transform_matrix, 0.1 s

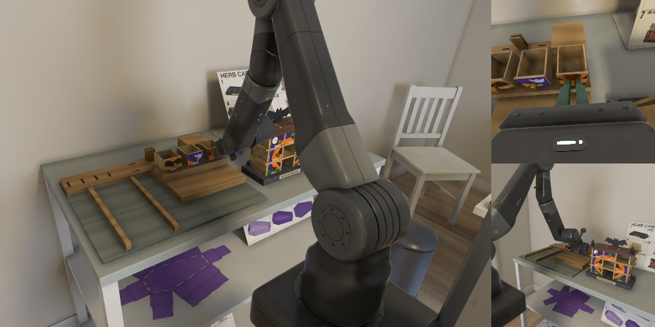R 638 -124 76, 77 -1 -64, -1 -100 0, 10. Base. Camera -162 448 547, 68 -58 -45, -62 -78 7
matrix: 0.641 -0.012 0.767 0.638 -0.005 -1.000 -0.011 -0.124 0.767 0.003 -0.641 0.076; gripper: 0.010
base: 0.000 0.000 0.000

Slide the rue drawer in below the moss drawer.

matrix: 0.641 -0.012 0.768 0.634 -0.005 -1.000 -0.011 -0.125 0.768 0.003 -0.641 0.086; gripper: 0.000
